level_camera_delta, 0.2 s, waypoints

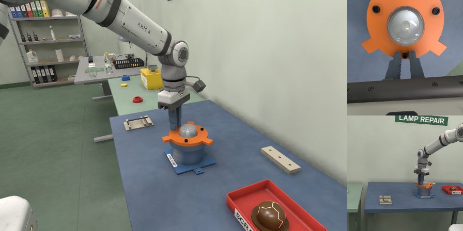R -7 309 589, -1 100 0, -55 0 -84, 15. Camera 419, -2 42 91, 100 4 0

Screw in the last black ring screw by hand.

R500499500500436500500
